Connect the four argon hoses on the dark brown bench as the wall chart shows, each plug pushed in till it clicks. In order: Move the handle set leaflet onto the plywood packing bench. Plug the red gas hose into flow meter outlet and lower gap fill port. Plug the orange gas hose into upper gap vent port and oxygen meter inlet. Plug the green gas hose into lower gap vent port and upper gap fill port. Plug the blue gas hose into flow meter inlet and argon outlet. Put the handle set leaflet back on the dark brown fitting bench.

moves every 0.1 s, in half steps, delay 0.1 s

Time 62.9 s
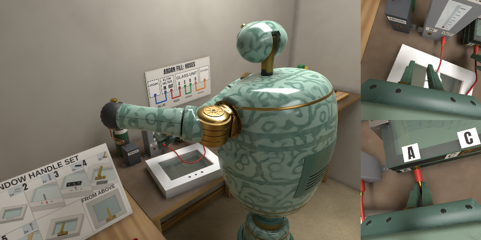C525 R499674563471587541581500559007e579595555 L467653509471587541581500559030e442575435

R495500505
R492498510
R492498512
hold
hold
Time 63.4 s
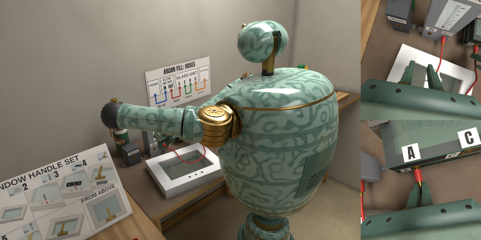C525 R499674563472587540581500559007e578596555 L467653509471587541581500558030e442575435

R492498512
R490498514
R489498516
R487498519
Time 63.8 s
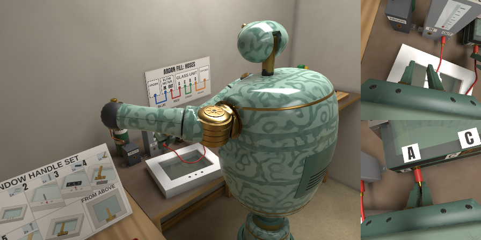C525 R499674563472587540581500559007e578596555 L467653509471587541581500559030e442575435

R485498521
R484498523
R484498523
R482498526
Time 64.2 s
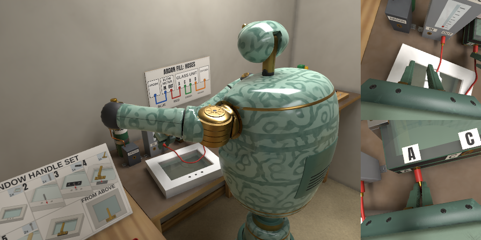C525 R499674563472588539581499559007e578596554 L467653509471586541581500559030e442575435

R481498528
R481498530
R479498530
R479498532
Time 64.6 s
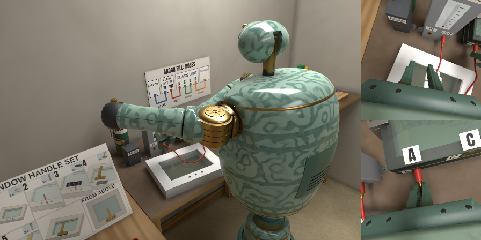C525 R498674563473588539581499559007e577596554 L467653509471586541581500559030e442575435

R481498528
R486498523
hold
R487498521
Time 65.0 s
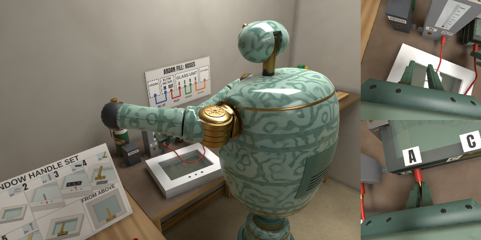C525 R498674564473588539581499559007e577596554 L467653509471586541581500559030e442575435

hold
hold
R492498514
R497498507
R499496504
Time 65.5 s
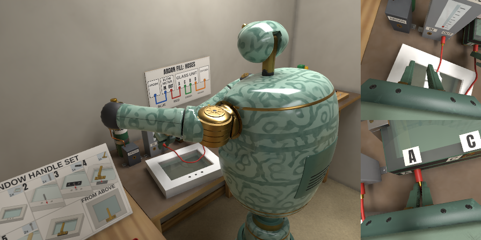C525 R498674564472588539581500559007e577596554 L467653509471587541581500559030e442575435

R499496504503500504523
hold
hold
R500500500500498500500
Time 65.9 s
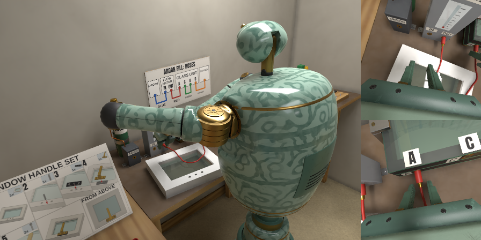C525 R498674564471587540581500559030e578595555 L467653509471587541581500559030e442575435

R502494498 L500500498500498500508
R506462491 L493498497500488500500
R514430485500502500508 L487498494500476500500
R525426491500510500500 L484496493500470500500
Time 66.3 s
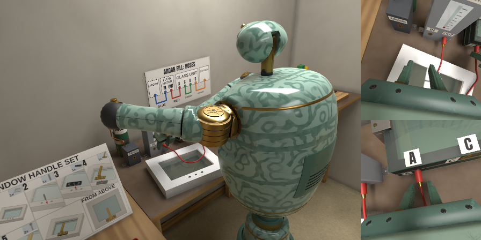C525 R498671564470587540580500559030e579593556 L466654509470587540579500561038e442575436

R538446499500518500500 L484498491500468500500
R550466509502526500500 L484498493500468500500
R560480518502534500500 L484498493500468500500
R565488521500536500500 L484498493500470500500
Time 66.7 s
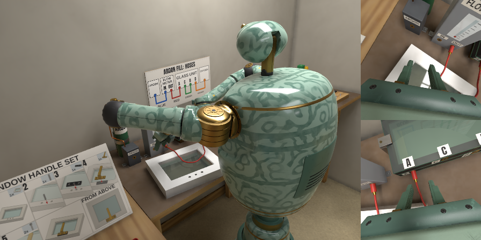C525 R506659563475586544587500550038e583584559 L463653508462587532563500577038e443575439

R565490521500538498500 L484498491500470500500
R564490519502538498500e526492510 L484496491500468500500
R564488519502538500500 L484498491500468500500
R564490519502536500500 L484498491500470500500
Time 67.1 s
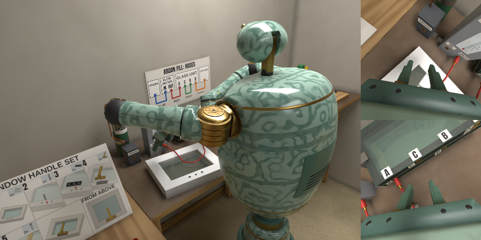C525 R519657567487586549597500525038e589581561 L459653506456587522544500590038e444575441

R564490519500536500500 L484498491500470500500
R564490517500536500500 L484498491500468500500
R566488517502538498500 L486498492500468500500
R564488519502538498500 L486498492500470500500
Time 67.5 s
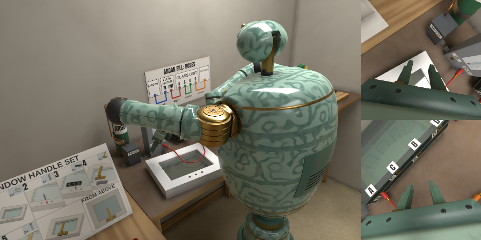C525 R532655571500586551600501499038e596579563 L456653504452587512523500597038e444575443

R564490517502536500500 L486498490500470500500
R564488517502536500500 L486498490500470500500
R564488517500536500500 L486498490500468500500
R564490517500538500500 L486498490500468500500
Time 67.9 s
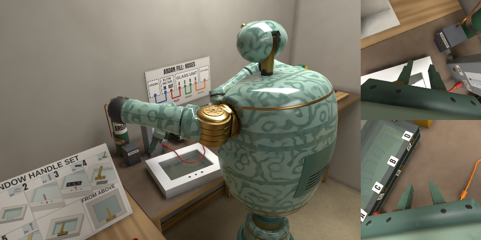C525 R546653575514585550596501473038e602577564 L453652502450587501501500600038e445576445

R562490515502534500500 L488498492498472500500
R538492509502522498500 L493498495498482500500
R514496501
hold
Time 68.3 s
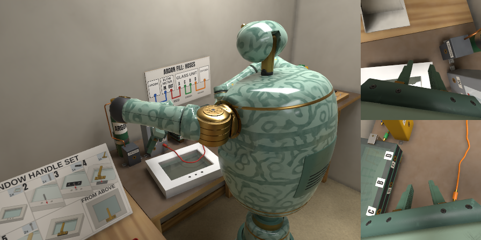C525 R557651578525585546588501452038e609576565 L450652501451587490482501598038e446576447

R500500498500500500500
hold
B499498500
B498493500
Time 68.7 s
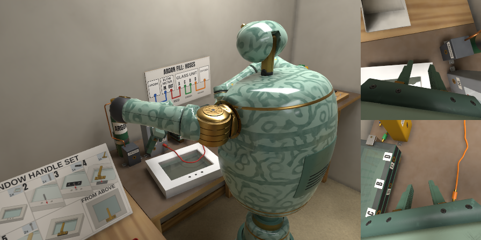C525 R557651578525585546587500451038e609576565 L450652501451587490481501598038e446576448

B496488500
B494483500
B493478500
B492473500
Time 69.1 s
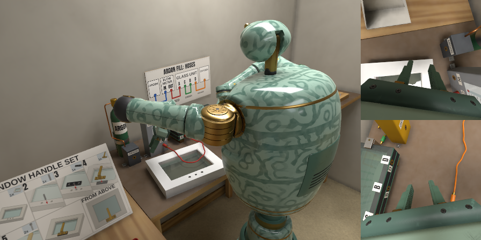C525 R562651579525585546587500451038e613576566 L454652502451587490481501598038e450576449

B490469500
B489465500
B488461500
B487458500
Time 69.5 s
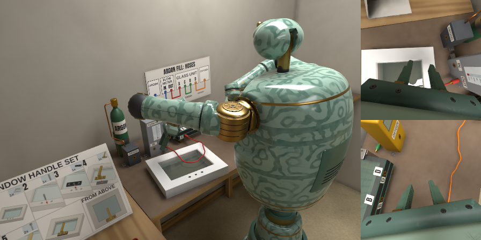C525 R574651584525585546587500451038e626576570 L467652507451587490481501598038e463576453

B485454500
B484452500
R502498500 B484450501
B484448501
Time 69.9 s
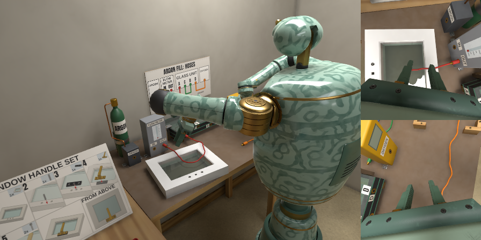C525 R593651590525585546587500451038e644576577 L486652513451587490481501598038e481576459

B483446500
B483446500
B483446500
L500498498 B483446500
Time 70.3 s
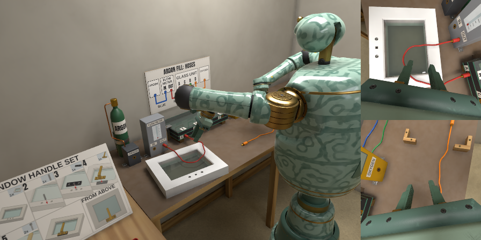C525 R615651597525585546587500451038e666576584 L508652520451587490481501598038e503576466

B483447500
B483447500
B483449500
B484451500
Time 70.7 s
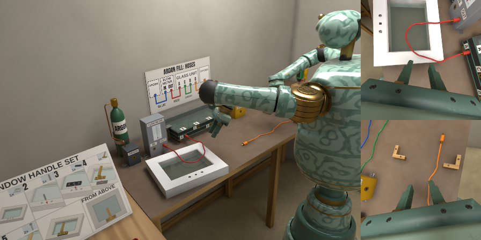C525 R637651604525585546587500451038e688576591 L530652527451587490481501598038e526576473

B486454500
B487457500
B487460500
B488464500
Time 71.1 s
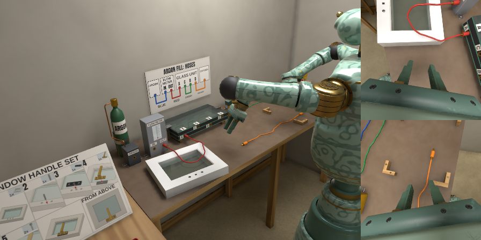C525 R657651611525585546587500451038e708576598 L549652534451587490481501598038e545576480

B490467500
B491472500
B492477500
B494482500
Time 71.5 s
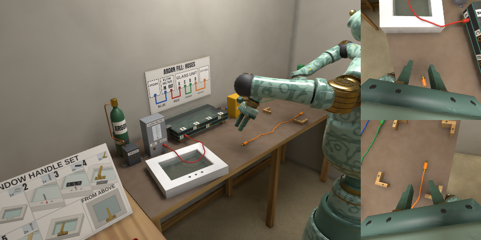C525 R671651615525585546587501451038e722576602 L563652538451587490481501598038e559576484

B496486500
B497491501
hold
hold
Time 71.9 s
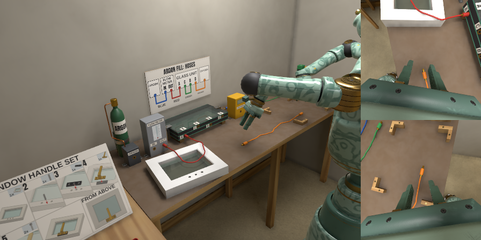C525 R677651617525585546587500451038e728576604 L570652540451587490481501598038e565576486

hold
hold
hold
R513522518500516500500 L509522515500484500500
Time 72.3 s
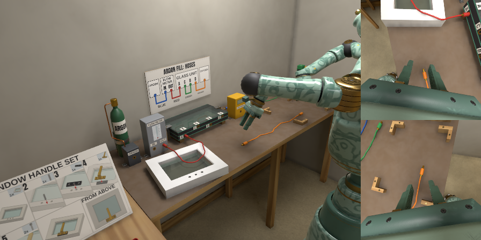C525 R676651617525585546587500451038e728576604 L569652540451587490481501598038e565576486

R523544537498532500500 L515546528500468500500
R529556548498540500500 L521558537500460500500
R529554548498540502500 L521558537500460500500
R528552544498540502500 L522558535502462500500
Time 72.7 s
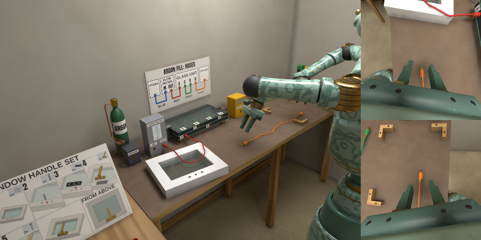C525 R680659624533586540577500436038e728581604 L572660545454587481463501593038e570582495

R526548540498538502500 L520552531502464502500
R517532525500524500500 L514532520502478502500
L505512507502492500500
hold
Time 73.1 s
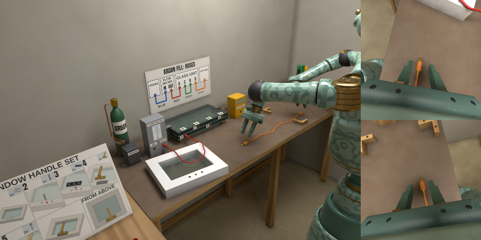C525 R685668632541587529559499419038e726589604 L576670551459586470442500581038e577591505

hold
hold
hold
L500498502
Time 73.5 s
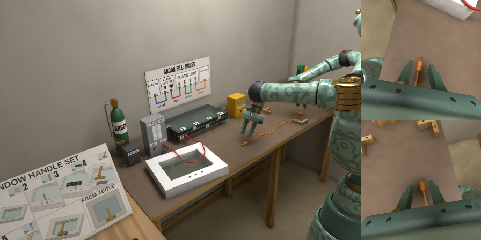C525 R685668631541586529559500419038e726589604 L576670551459587471442500581038e577592505

R500498500 L498498502
hold
L500500500
hold
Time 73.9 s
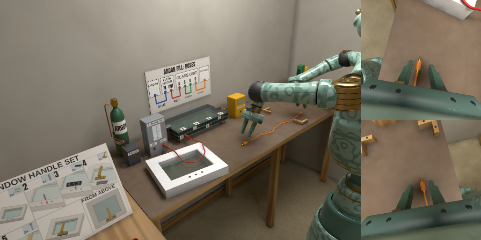C525 R685668632541586529559500419038e726589604 L575670551459587471442500581038e577592505

hold
R500522498 L499522496
R499546496500500502500 L499546496498500500500
R499556496 L499556496
R500548498 L502548498
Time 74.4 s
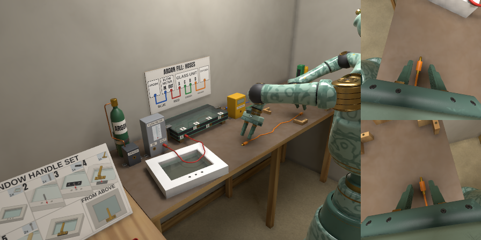C525 R685673631541587529559500419038e725592604 L575675551459587471442500581038e578595505

R502536498 L502538498
R502526498 L502528498
R500514498 L500514498
hold
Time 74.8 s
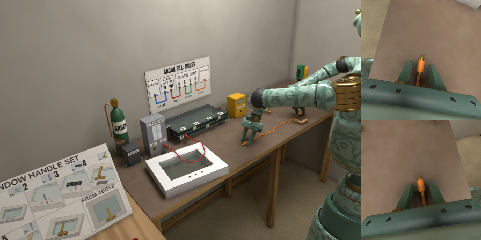C525 R685681631540587529559500419038e724597602 L575683551459586470442501581038e580600506

hold
R502498500500500500462 L500498500500500500462
hold
hold
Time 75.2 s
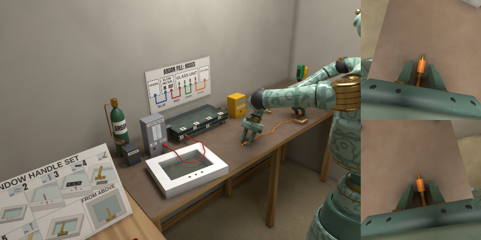C525 R685682631540587529559500419027e724598602 L575684550459586470442501581030e581601506

hold
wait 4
R500498498 L502498498
hold
hold
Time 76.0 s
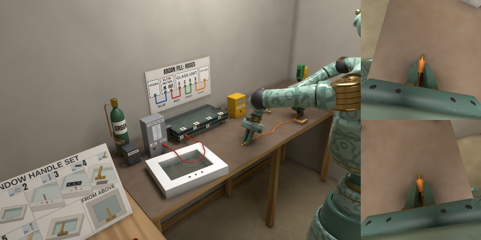C525 R685682631540587529559500419014e724598602 L576684550459586470442501581014e581601506

L500500498
hold
R500494500 L500494498
R500466500 L500466500502500500500
R498438500500498500500 L500438500
R495432495500494500500 L500432500502506500500e479460487
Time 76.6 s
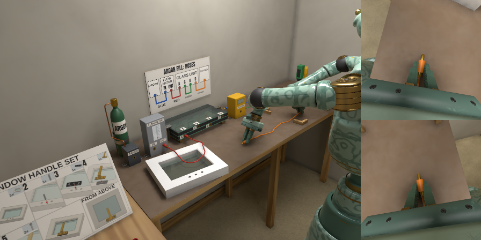C525 R685678632540587530559500419014e724596603 L575680551459587471442500581014e579599506

R490444490500488498500 L500444500500514500500
R481464487500476498500 L500462500500522500500
R474478482500468500500 L498476500500530502500
R472488479500464500500 L498486498500536500500
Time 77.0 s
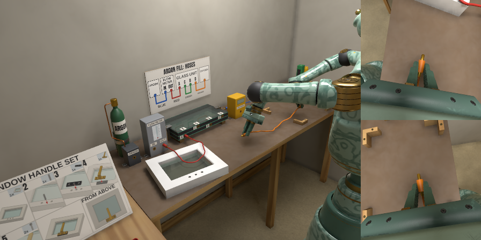C525 R682668629536586535569500427014e726588604 L575669551456587477452499588014e576591503

R469488477500464500500 L500488500498538500500
R469490475498462500500e500496500 L500490500498538500500
R469490477498462500500 L500490500500538500500
R469492477500462500500 L500488500500538500500
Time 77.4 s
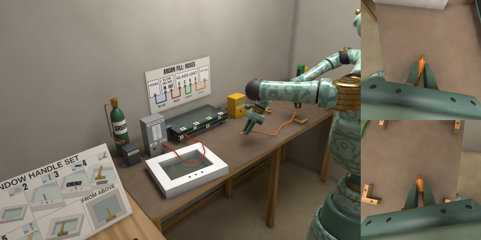C525 R675665625526587543586500448014e725585604 L575667551451587489478500598014e573587500

R469490475500462500500 L500488500500536500500
R469490475500462502500 L502488500500536500500
R469490477498464502500 L502488500500538500500
R469490477498464500500 L502488500500538500500
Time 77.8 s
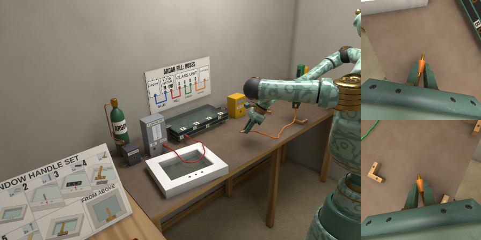C525 R669664620513587548596500474014e725584604 L575665551450587503505500600014e570584495

R469490475500462500500 L502490500500538500500
R469490473500462500500 L502488500500538500500
R469490473500462500500 L502488498500538500500
R469490475500462500500 L502488500500536500500
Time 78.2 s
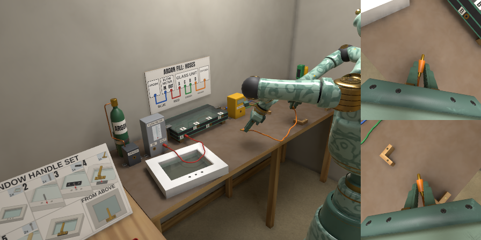C525 R662662615500587550600500501014e725582604 L575663551453587516532500595014e567581489

R469490475500462502500 L502490500500536500500
R469490473500462502500 L504490499500538500500
R469490473498462500500 L504488499500538500500
R471490473498462500500 L504488497500538500500
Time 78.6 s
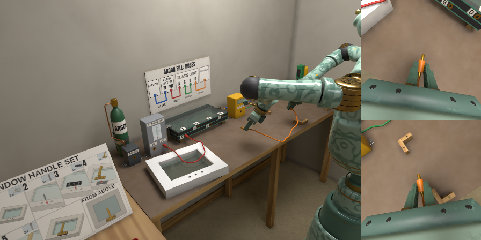C525 R656660609486586548596500528014e724580604 L576661551459587528557500582014e564579483

R471490473500462500500 L504488497500538500500
R471490473500462500500 L504488497502538500500
R471490473500466500500 L504488499502534500500
R480494481500478502500 L504494499500522500500
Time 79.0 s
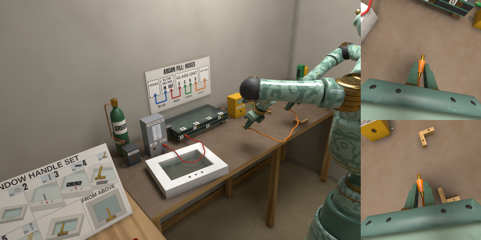C525 R649658604474587542585500553014e724579604 L576658551469587539577499564014e562577475

hold
hold
hold
hold
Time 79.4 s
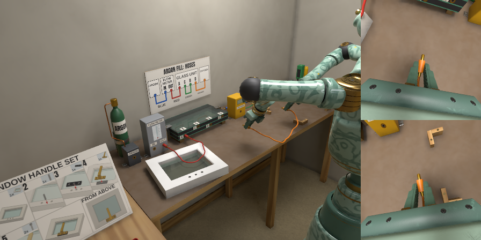C525 R648658602470586541581500559014e724578604 L577658551471587540581499559014e561577473

L500498498
B501500500
B504500500
B508501500
B512501500
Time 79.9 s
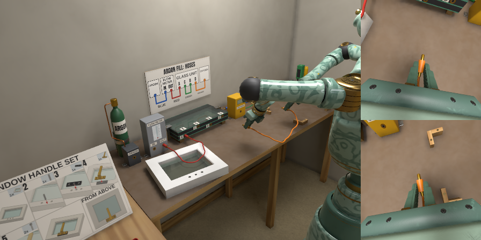C525 R647658603470586541581500558014e724578604 L577658551471587541581499559014e561577473

B515502500
B518502501
B522502501
B524502500
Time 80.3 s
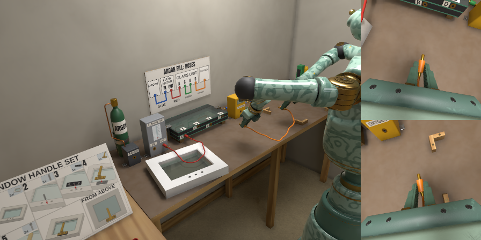C525 R643658607470586541581500558014e720578609 L572658555471587540581499559014e557577477

B526502500
B527503500
B527503501
B527503500
